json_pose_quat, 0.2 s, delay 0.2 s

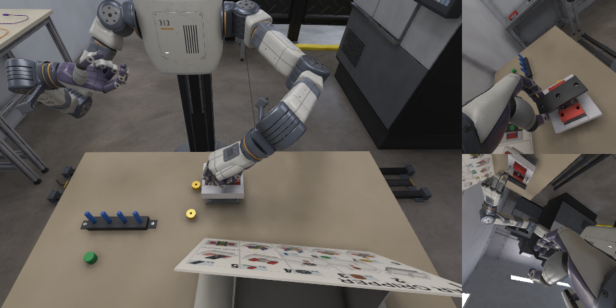R 452 -115 338, 6 79 61, -23 61 -76, 38, tips 15 20 124, 24 73 125, 6 73 125, -10 40 66, -21 39 60. L 626 150 121, -6 0 -100, -4 100 0, 32, tips 15 -23 124, 24 -70 125, 5 -69 125, -11 -42 56, -22 -42 51. Camera 980 152 607, -67 2 -74, 2 100 1
{"right": {"position": [0.452, -0.115, 0.338], "rotation": [0.894, -0.432, 0.076, 0.090], "gripper": 0.038, "thumb": [0.015, 0.020, 0.124], "index": [0.024, 0.073, 0.125], "middle": [0.006, 0.073, 0.125], "ring": [-0.010, 0.040, 0.066], "little": [-0.021, 0.039, 0.060]}, "left": {"position": [0.626, 0.150, 0.121], "rotation": [0.028, 0.018, -0.999, 0.001], "gripper": 0.032, "thumb": [0.015, -0.023, 0.124], "index": [0.024, -0.070, 0.125], "middle": [0.005, -0.069, 0.125], "ring": [-0.011, -0.042, 0.056], "little": [-0.022, -0.042, 0.051]}}

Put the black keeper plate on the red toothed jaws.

{"right": {"position": [0.498, -0.097, 0.349], "rotation": [0.893, -0.304, 0.264, 0.199], "ring": [-0.010, 0.040, 0.065], "little": [-0.021, 0.039, 0.059]}, "left": {"position": [0.626, 0.143, 0.111], "rotation": [0.028, 0.002, -1.000, 0.001], "gripper": 0.017, "thumb": [0.019, -0.060, 0.110], "index": [0.022, -0.050, 0.119], "middle": [0.005, -0.051, 0.118], "ring": [-0.011, -0.043, 0.056], "little": [-0.021, -0.041, 0.052]}}
